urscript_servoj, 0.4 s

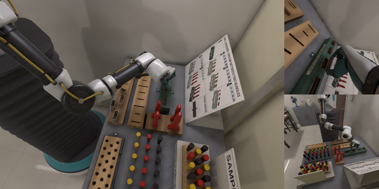R joints 8 32 83 43 -51 -50, 497 -441 70, 21 -30 -93, 82 58 0, 25, tips 15 19 124, 15 73 125, 6 45 63, -10 42 56, -22 42 51. Torso joints 450. Base. Camera 14 -706 704, 43 39 -81, 70 -71 3
servoj([0.1393, 0.5579, 1.4547, 0.7431, -0.8962, -0.8689])
rq_move(189)
set_thumb([0.015, 0.019, 0.124])
set_index([0.015, 0.073, 0.125])
set_middle([0.006, 0.045, 0.063])
set_ring([-0.010, 0.042, 0.056])
set_little([-0.022, 0.042, 0.051])
set_torso([0.450])
set_base([0.000, 0.000, 0.0000])

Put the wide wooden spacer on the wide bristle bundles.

servoj([0.1051, 0.5308, 1.4686, 0.6700, -0.8240, -0.8745])
rq_move(230)
set_thumb([0.016, 0.041, 0.119])
set_index([0.018, 0.052, 0.120])
set_ring([-0.011, 0.042, 0.057])
set_base([0.000, 0.000, 0.0004])
